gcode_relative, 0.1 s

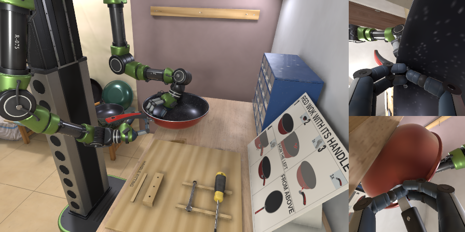R 295 39 941, 49 77 40, -81 24 54, 0, tips 0 -7 130, 12 2 129, -12 8 131. L 307 37 949, -52 -75 -40, 16 37 -91, 0, tips 0 7 128, 12 -9 130, -12 -6 129. Base. Camera 699 -742 1439, -29 82 -49, 94 34 2

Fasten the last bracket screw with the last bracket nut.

T2 G91 G1 X0.0 Y0.0 Z0.0 A-2.8 B-5.4 C-2.6 S0.0
